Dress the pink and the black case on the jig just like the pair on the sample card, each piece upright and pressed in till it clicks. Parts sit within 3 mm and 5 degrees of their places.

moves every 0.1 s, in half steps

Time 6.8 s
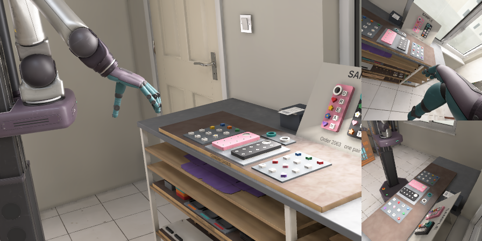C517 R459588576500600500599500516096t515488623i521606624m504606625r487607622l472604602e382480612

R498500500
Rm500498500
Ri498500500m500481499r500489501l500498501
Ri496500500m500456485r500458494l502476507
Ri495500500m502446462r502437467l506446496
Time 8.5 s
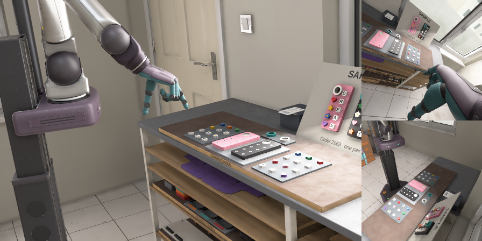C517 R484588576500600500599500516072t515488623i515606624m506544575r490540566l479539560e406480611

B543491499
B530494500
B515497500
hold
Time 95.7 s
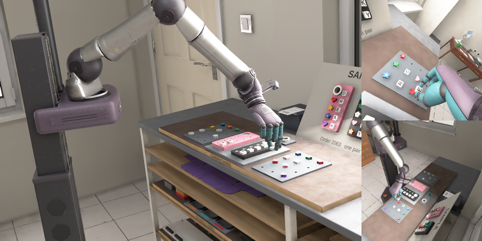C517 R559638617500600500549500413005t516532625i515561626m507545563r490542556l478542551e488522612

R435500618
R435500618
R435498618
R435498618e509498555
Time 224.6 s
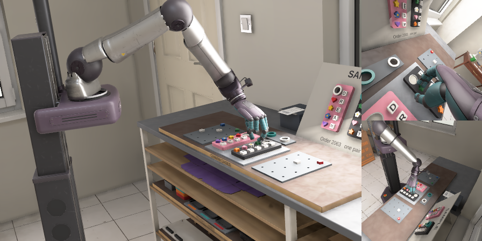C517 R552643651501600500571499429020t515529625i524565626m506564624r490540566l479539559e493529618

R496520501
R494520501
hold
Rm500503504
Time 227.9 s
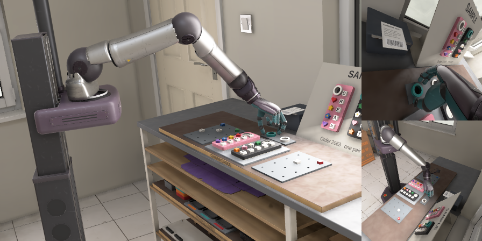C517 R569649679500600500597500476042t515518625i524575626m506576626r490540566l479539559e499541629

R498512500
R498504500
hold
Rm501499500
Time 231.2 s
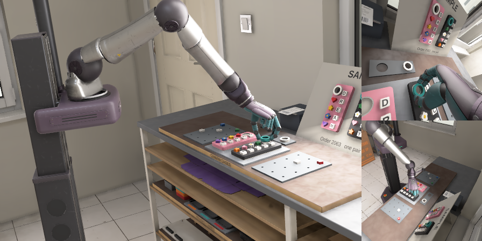C517 R560643650500600500598500478029t515524625i523568626m506568625r490543556l478542551e489528608

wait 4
R498498502
hold
hold
hold
R500502500t500510498
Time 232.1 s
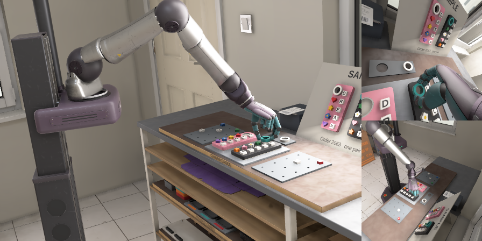C517 R560643651500600500598500478029t515524625i523568626m506568625r490543556l478542551e490528608

R502504498
R502508498
R500508498
R498506500
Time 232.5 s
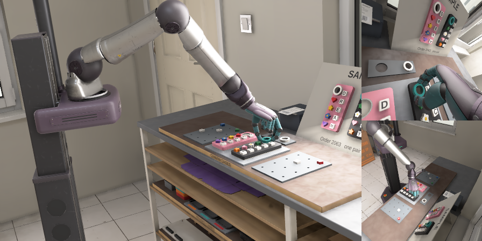C517 R561644650500600500598500478029t514524625i523568626m506568625r490543556l478542551e490529609

hold
hold
Rt500507499m500496499
Rt500502500i500499500m500499500
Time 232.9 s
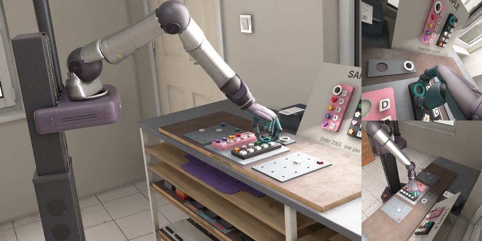C517 R561645651500600500598500478029t514524625i523568626m506568625r490543556l478542551e490530609

Rt500499500i500501500m500501500
Rt500497500i500504500m500503500
Rt500495500i500505500m500505500
Rt501495500i500507500m500506500r500498504l500499504
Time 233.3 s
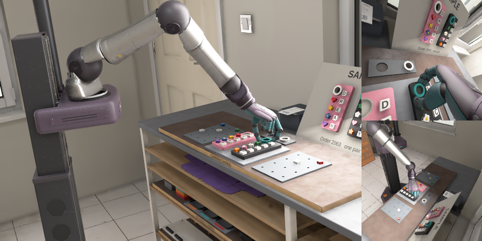C517 R560645651500600500598500478038t514519625i524572626m506573626r490543556l478542551e490530609

Rt501497500i500504500l500499503
Rt501500500r500498507l501498505
Rr500500504l500500503
Rr500500504l500501503
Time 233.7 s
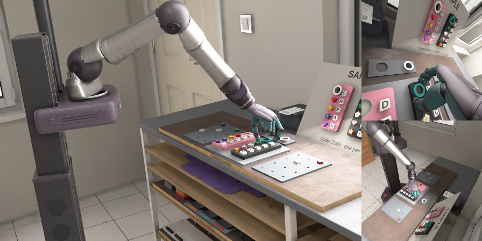C517 R560645651500600500598500478042t515518625i524575626m506576626r490541563l478540556e490530609

Rl500500502
Rr500500502
hold
Rr500499501l501500501
R498496498r500499501
R498484498l500500501e495496493
R498472498l500499501
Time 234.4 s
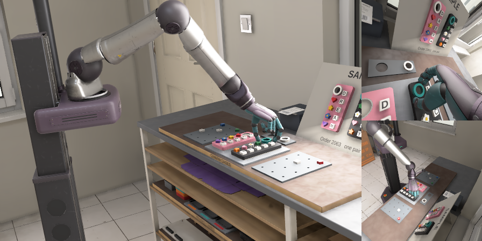C517 R560644651500600500598500478042t515518625i524575626m506576626r490540566l479540559e490529608

R496474501
hold
hold
R498498500
Rt500507500i500493500m500493500
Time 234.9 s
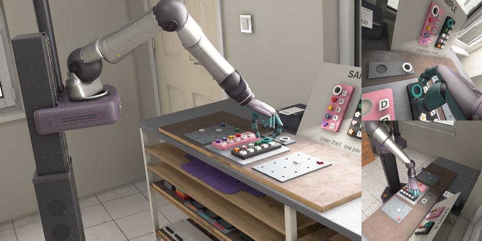C517 R560641651500600500598500478042t515518625i524575626m506576626r490540566l479539560e489527608

Rt500513500i500487500m500487500
Rt500512500i500488500m500487500
Rt501511497i499493498m500494498r500500499l500500499
Rt500503499i500497499m500497499r500500501l501500500
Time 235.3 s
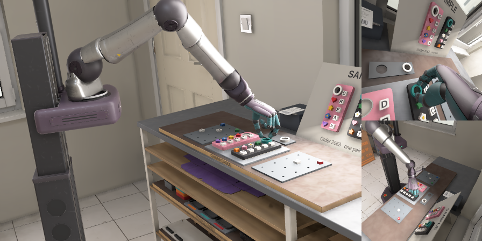C517 R560641651500600500598500478015t515532624i523562625m506562625r490540566l478539559e489527608

Rt501510497i500494498m500494498r500500499l500500499
Rt502519493i499489497m500489496r500500497l500500498
Rt499497501i500501501m500501501r500501500l500500501
Rr500500502
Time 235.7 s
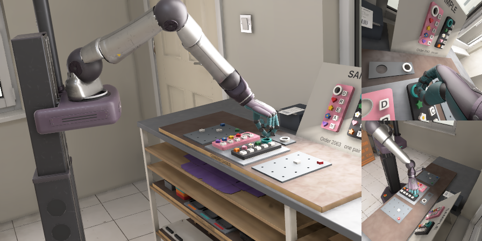C517 R560641651500600500598500478000t516544620i523556624m506555623r490540564l478539558e489527608

Rr500500502
hold
hold
R498504498
R498510498
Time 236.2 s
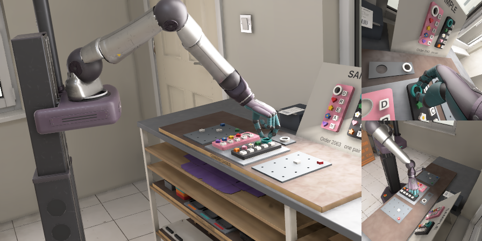C517 R560641651500600500598500478014t515532624i523561625m506561625r490540566l479539560e489528608

R498514498
R498516498
R498518500
R496522499
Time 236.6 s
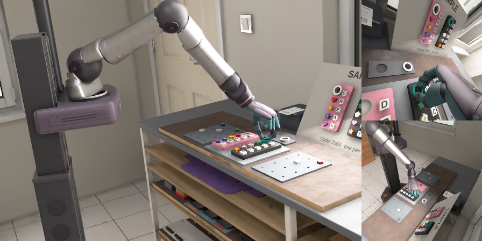C517 R560643651501600500598499478014t514531624i523560625m506560625r490540566l479539560e490529608

R496522499t501501500i501502500
Rm501502501
hold
Rt501503500i501504502
hold
R494518501t501507498i500502500m500499500r500500499l500500499
R494504501t501510497i499500500m500498499r500500497l501500497
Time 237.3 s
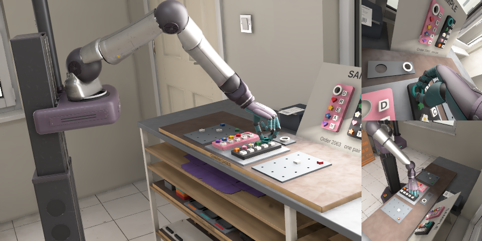C517 R561643650501600500597499478014t515531625i524559624m506560624r490540566l479539560e490530608

R496490501t501508498r500500498l501500498
R501480504t501503499i500503501m500503501
R509472506t501492500i501510501m500511502r500500501l500500501
R521474514t500483501i501514501m500516501r500500502
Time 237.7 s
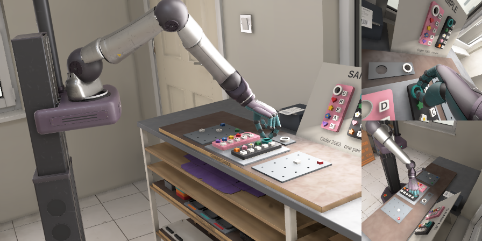C517 R561641651500600500597500478015t515533623i523564625m506563625r490540564l479539558e489527609

R535480522500502500500t500485501i500511500l500500502
R546490528i500506500l500500501
R553496533
R555504534e526540528
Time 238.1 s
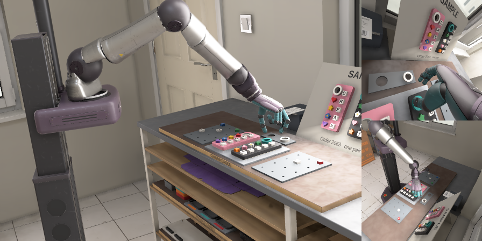C517 R569639656500600500597500477041t515519624i524575625m506575625r490540566l479539560e492529613

R553512533
R544524526
R532532520
R519534513
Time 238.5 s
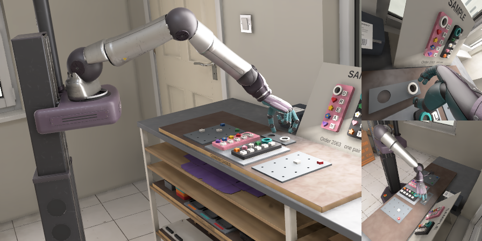C517 R576641660500600500597500477042t515518624i524575625m506575625r490540566l479539560e496537618

R509530506
R504520501
hold
hold
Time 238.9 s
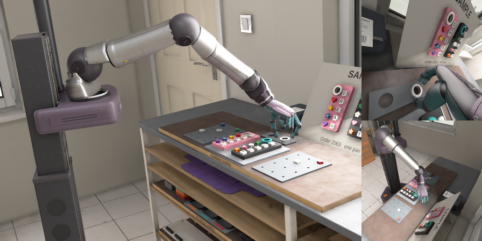C517 R579646662500600500597500477042t515518624i524575625m506575625r490540566l479539560e497541620

hold
R496508501500502500500
R498516500
R498518500
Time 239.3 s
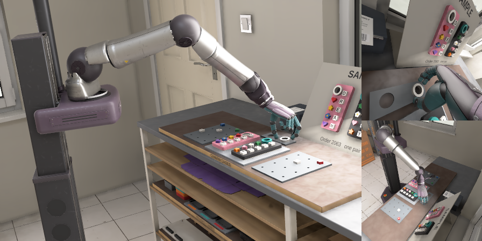C517 R579648662500600500597500476042t515518624i524575625m506575625r490540566l479539560e498542620

R498512500
R498506500
hold
hold
Rt500506500i500495500m500496500
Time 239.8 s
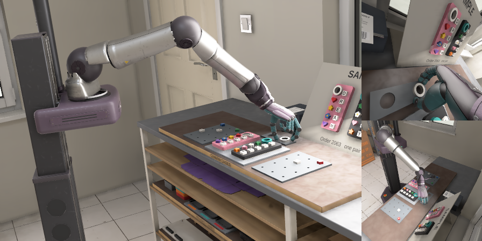C517 R579649662500600500597500476042t515518624i524575625m506575625r490540566l479539560e498543621

hold
Rt500506500i500499500m500496500
Rt500505500i500502500m500496500
Rt500505500m500496500
Rt500506500m500501500
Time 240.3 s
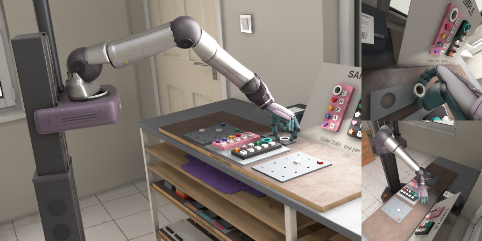C517 R579649662500600500597500476034t515523625i524574626m506570625r490540566l479539560e498543621

Rt500503499i500498500m500499500
Rt501507498i500496499m500497499r500500499l500500499
Rt501509497i499495499m500494498r500500497l501500497
Rt501509498
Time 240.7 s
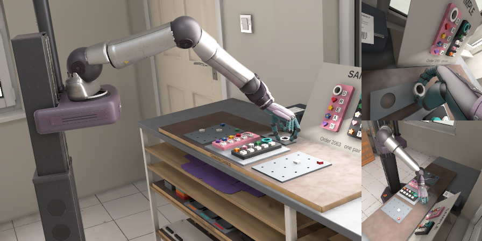C517 R579649662500600500597500476031t515525624i524571625m507570625r490540565l479539559e498543621

Rr500500497l501501497
Ri500498500r500500497l501500497
Rt500507499l500500498
Rr500500497l500500498
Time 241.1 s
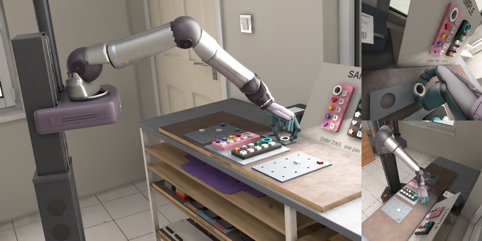C517 R579649662500600500597500476030t516525624i523570625m507570625r491540561l479539555e498543621

R498498498
R498492498r500501497l500501498
R498482498
R492464502
